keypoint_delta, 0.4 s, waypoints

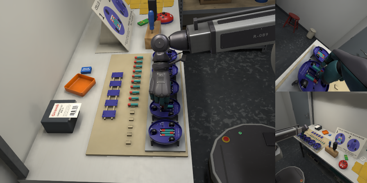R 37 703 648, 0 100 -5, -10 -5 -99, 0, tips 15 40 122, 16 61 122, 6 33 76, -8 29 68, -17 31 60. Base. Camera 778, -7 69 72, 100 10 0

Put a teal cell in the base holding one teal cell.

R500519510498500484494496476t500507498i501495499m500500499r500500499l501500501 B500500500
